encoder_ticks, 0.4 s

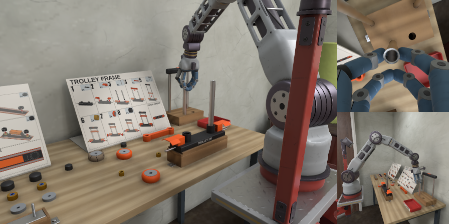R joints 19 32 89 0 46 91, 923 -218 191, 20 -7 -98, -34 -94 0, 12, tips 18 -15 145, 18 13 145, -18 5 146, -18 -4 146. Torso joints 343. Base. Camera 55 660 426, 72 -63 -28, -66 -75 0
2268,2418,3063,2046,2571,3079,12,18,-15,145,18,13,145,-18,5,146,-18,-4,146,343,0,0,2048

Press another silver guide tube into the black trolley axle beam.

2268,2408,3052,2046,2592,3079,0,18,24,117,18,-38,100,-18,-46,91,-18,48,90,343,0,0,2048
